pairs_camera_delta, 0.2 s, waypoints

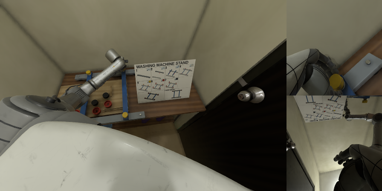R 281 406 368, 49 -67 -55, -60 -72 35, 104, tips 9 -10 133, 25 112 135, 7 113 135, -11 113 131. L -182 -242 895, 1 53 85, -1 85 -53, 39, tips 14 -23 134, 26 -78 135, 6 -78 135, -11 -44 67. Base. Camera 718, 0 -53 -85

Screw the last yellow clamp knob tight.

R: position x=-1 y=+0 z=-1 rotation rx=+0.5 ry=+0.7 rz=-0.3 thumb thumb_x=+0 thumb_y=+0 thumb_z=+0 index index_x=+0 index_y=+0 index_z=+0 middle middle_x=+0 middle_y=+0 middle_z=+0 ring ring_x=+0 ring_y=+0 ring_z=+0 | L: position x=-1 y=+0 z=+1 rotation rx=+0.2 ry=-0.3 rz=+0.3 grip=-1 thumb thumb_x=+0 thumb_y=-1 thumb_z=+1 index index_x=-1 index_y=+1 index_z=+0 middle middle_x=+0 middle_y=-1 middle_z=+0 ring ring_x=+0 ring_y=+0 ring_z=+3 | base forward=+0 left=+0 turn_left=+0.0
